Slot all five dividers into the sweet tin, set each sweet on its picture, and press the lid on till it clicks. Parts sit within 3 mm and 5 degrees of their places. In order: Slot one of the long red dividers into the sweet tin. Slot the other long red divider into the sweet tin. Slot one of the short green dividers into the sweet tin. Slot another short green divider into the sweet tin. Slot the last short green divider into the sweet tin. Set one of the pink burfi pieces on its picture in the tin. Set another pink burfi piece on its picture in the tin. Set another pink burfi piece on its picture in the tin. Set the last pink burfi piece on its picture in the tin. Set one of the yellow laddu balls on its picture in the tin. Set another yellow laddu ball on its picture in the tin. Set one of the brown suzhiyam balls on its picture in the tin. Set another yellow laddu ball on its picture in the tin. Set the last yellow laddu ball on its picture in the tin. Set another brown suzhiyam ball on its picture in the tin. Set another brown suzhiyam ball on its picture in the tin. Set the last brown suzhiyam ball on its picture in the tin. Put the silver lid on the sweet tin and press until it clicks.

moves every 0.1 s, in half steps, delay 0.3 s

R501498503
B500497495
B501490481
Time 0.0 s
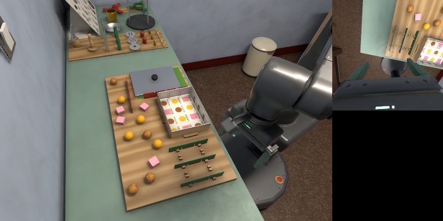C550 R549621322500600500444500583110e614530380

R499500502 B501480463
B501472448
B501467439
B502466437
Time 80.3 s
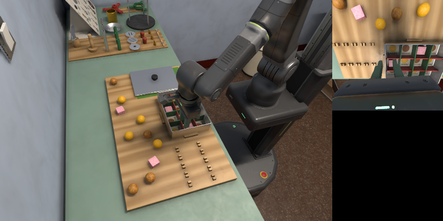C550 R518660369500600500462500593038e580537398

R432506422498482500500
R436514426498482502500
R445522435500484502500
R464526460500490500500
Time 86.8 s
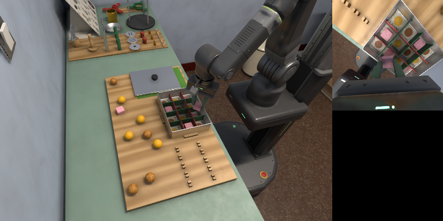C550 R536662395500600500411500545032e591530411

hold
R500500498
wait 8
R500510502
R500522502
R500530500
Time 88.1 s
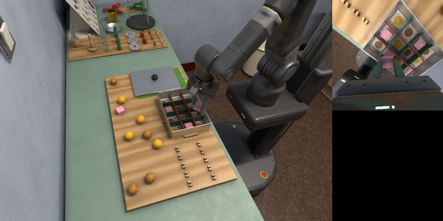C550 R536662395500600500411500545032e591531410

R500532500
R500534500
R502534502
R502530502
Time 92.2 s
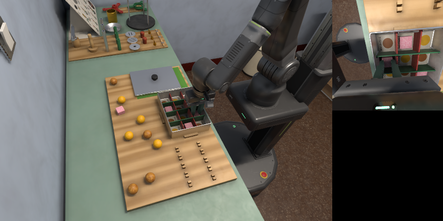C550 R535675395500600500404500471020e579536403

R500450500
R496440502
R472448502500498500500
R442462503500496500521
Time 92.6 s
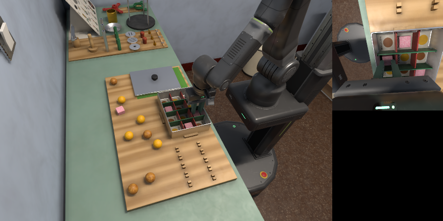C550 R535671395500600500404500471020e582534405

R412476505500492500500
R396486506500492500500
R390492506500492500500
R388494506500492500500
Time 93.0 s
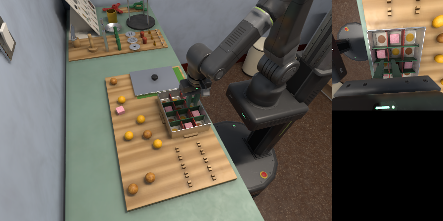C550 R526661396500600500405500469023e586532409

R387496508500490500500
R387500508500490502500
R390500506500492502500
R390502506500492502500
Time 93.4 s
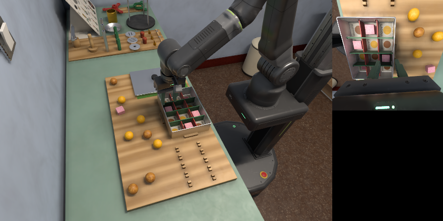C550 R502659397501600500407501463041e572538408

R390504506500492502500
R392508506500492502500
R396516506500492502500
R405524507500492502500
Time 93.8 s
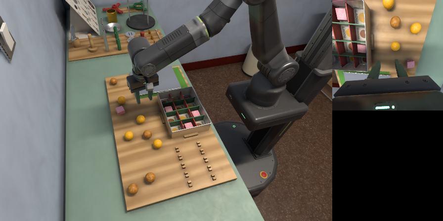C550 R477660398501600500410500456041e555548406

R438528503500494500500
R470524500
R490514501
R498504502500500502500
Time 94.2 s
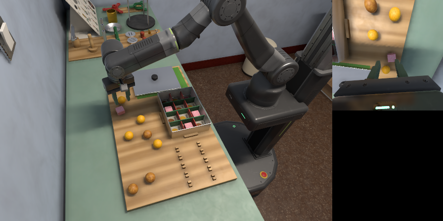C550 R455664400501600500413500451041e539562406

hold
hold
hold
hold
R504496498
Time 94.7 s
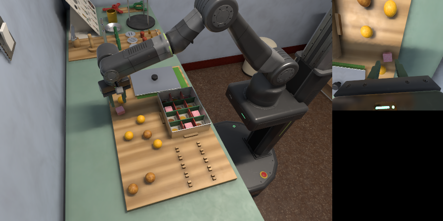C550 R452667400500600500413500450041e535567405

hold
R504498500
hold
hold
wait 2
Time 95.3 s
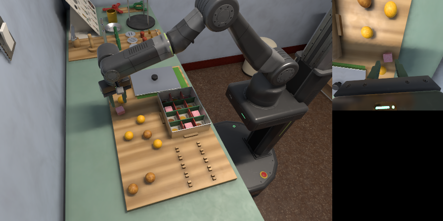C550 R453667400500600500413500450041e536567405

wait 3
R500508500
R500520502
R500534502
R500540502500500502500
R502534500
R502524500
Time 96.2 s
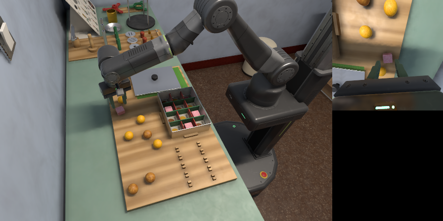C550 R453670400500600500413500450041e535568405

R502512500
R502504500
hold
R502498500500500500497
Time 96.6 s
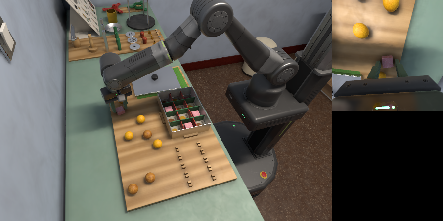C550 R452677400500600500413500450041e533571404

R502498500500500500496
hold
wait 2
R502498500500500500497
hold
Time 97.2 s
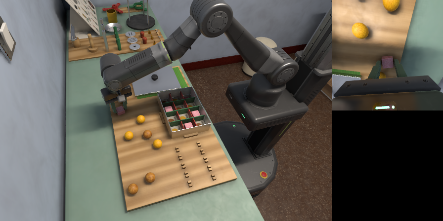C550 R452677400500600500413500450037e533571404

R502498500500500500497
hold
hold
hold
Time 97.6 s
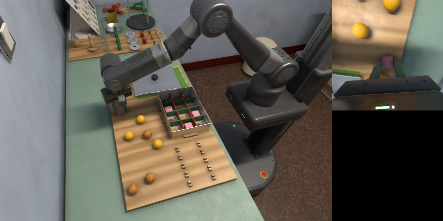C550 R452677400500600500413500450032e533571404

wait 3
R502482500
R506464502500504500500
R524440507500522500500
R545428512500542500500
R563436517500560500500
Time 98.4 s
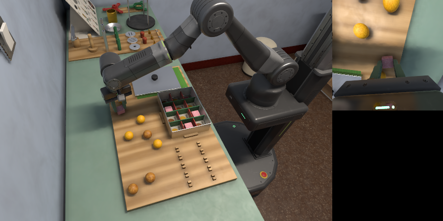C550 R453675400500600500413500451032e533570404

R575456520500572500500
R579472522500576500500
R579480522500576500500
R579488522500578498500
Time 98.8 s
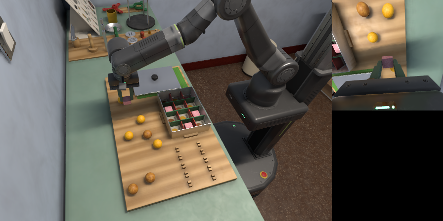C550 R463662403499600500401499484032e542559407

R579492522500578498500
R579494522500576500500
R579496522500576500500
R579498522500578500500
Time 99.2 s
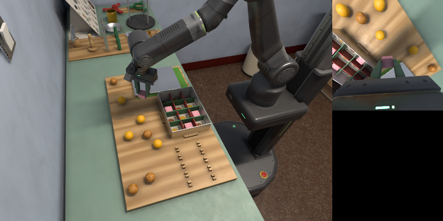C550 R480658408500600500409500541032e555547410

R579500522500578500500
R579500522500576498500
R579502522498576498500
R579504522498578500500
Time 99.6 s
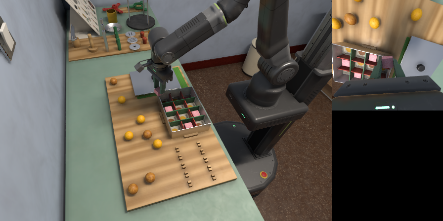C550 R497658413499600500447499585032e567540414

R579504522500578500500
R577508522500574500500
R571512520500568500500
R551514515500550498500
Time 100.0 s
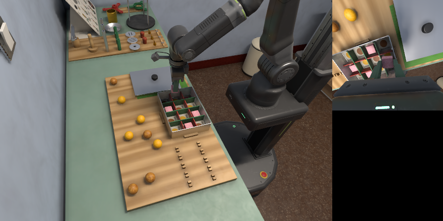C550 R514659417499600500502500600032e578534417

R530514508500530498500
R514510503500514500500
R504504500500504500500
hold
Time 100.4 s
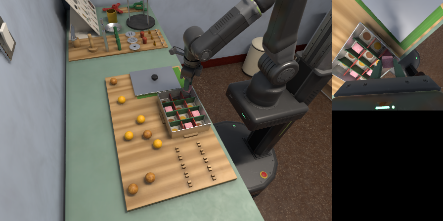C550 R527661421500600500544500590032e586531419

hold
hold
hold
hold
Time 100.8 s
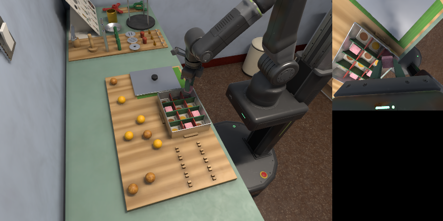C550 R528662421500600500548500588032e585531419

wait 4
R502508500500502500500
R504520500
R502528500500502500500
R500532500
R502534500
R502534500
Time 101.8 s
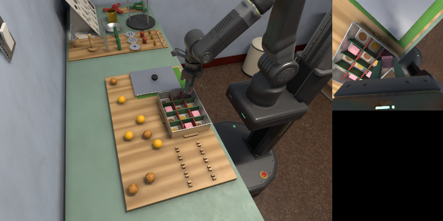C550 R528665421500600500549500587032e583532418

R502528500
R502522500
R502512500
hold
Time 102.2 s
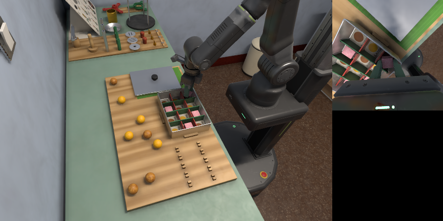C550 R528672421500600500549500587032e576535417

hold
R500500500500500500503
hold
hold
hold
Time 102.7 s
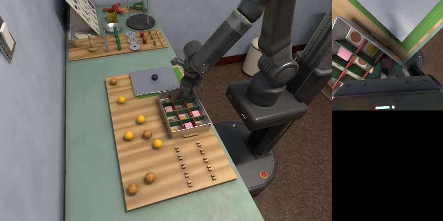C550 R528675421500600500549500587032e573536416

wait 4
R500500500
hold
hold
R500496500
R500494500500500500485
R502494500
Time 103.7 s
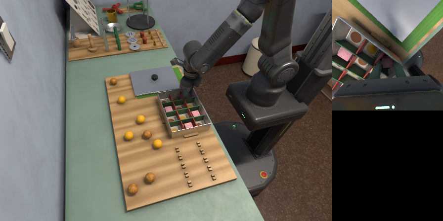C550 R528675421500600500549500587035e573536416

hold
hold
hold
R502506500
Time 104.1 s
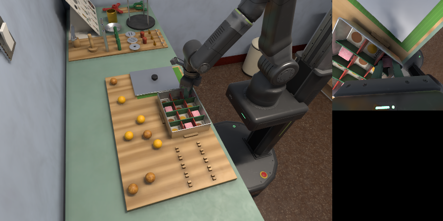C550 R528674421500600500549500587020e574536416

R502510500500502500500
R502508500500514500500
R500506500500530500500
R500506500500550500500
R500506500500564500500
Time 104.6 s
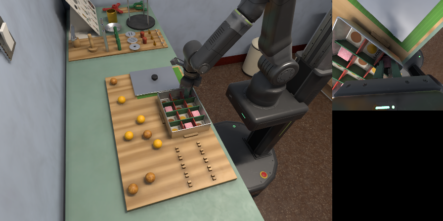C550 R528675421500600500549500587020e573536416

R502506500500570500500
R502506500500570500500
R502506498500558500500
R502506498500542500500
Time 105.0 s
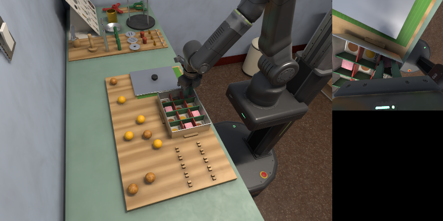C550 R528675421500600500575500566020e573536416

R502506500500522500500
hold
hold
R502492500
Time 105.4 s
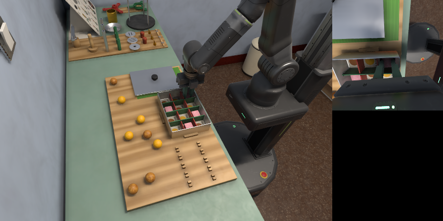C550 R528675421500600500596500529020e573536416

R500472500
R500448500
R496434496500498500521
R475438483500488500500
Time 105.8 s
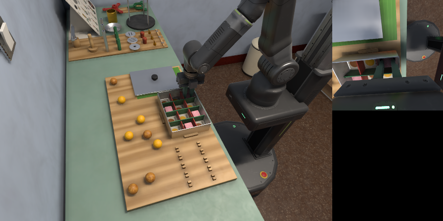C550 R528674421500600500596500527020e574536416

R450452467500478500500
R432472456500470500500
R423484450500466500500
R421492446500464500500
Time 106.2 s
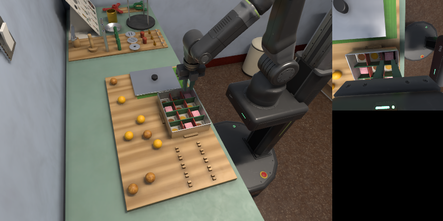C550 R525662419500600500595500530028e584532418

R421496448500464500500
R421498448500464500500
R421500448500464502500
R421504448498464502500
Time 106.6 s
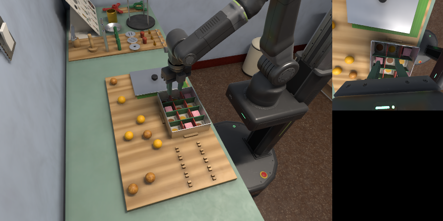C550 R509658409500600500585500552041e576535413

R421508448498464500500
R425516450500466500500
R432524454500470502500
R454526469500480502500
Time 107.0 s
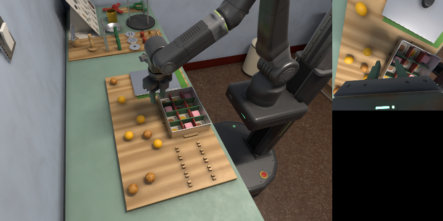C550 R491658397500600500568500574041e564542407

R479526487500490500500
R494516496
R500504500498498502500
hold
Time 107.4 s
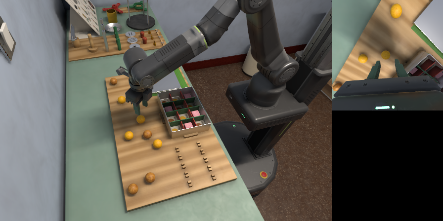C550 R477663388500600501550499586041e552552401

hold
hold
hold
hold
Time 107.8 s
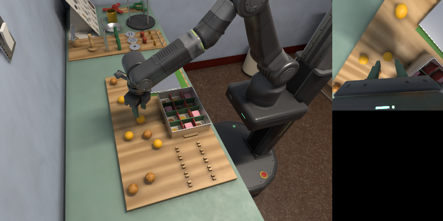C550 R476665387500600500548500588041e551553400

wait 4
R502508500
R502520500502500500500
R502534500
R502540500
R502534500
R502524500
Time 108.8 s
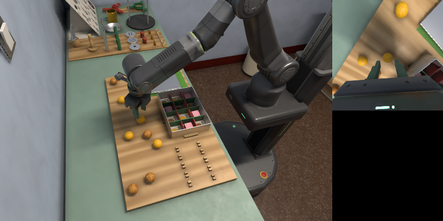C550 R476668387500600501548500588041e550554400

R502512502
hold
hold
R502498500500500500497
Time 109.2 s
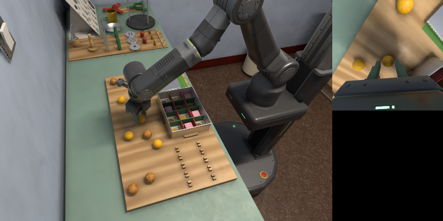C550 R476675387500600501548499588041e547557398

R502498500500500500496
R502500500
hold
R502500500500500500497
hold
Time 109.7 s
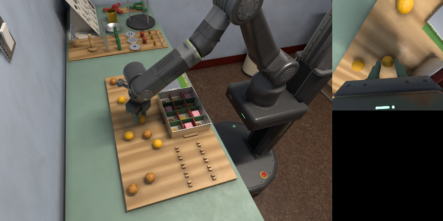C550 R476675387500600501548499588037e547557398

R500498502500500500497
hold
R502498500500500500497
hold
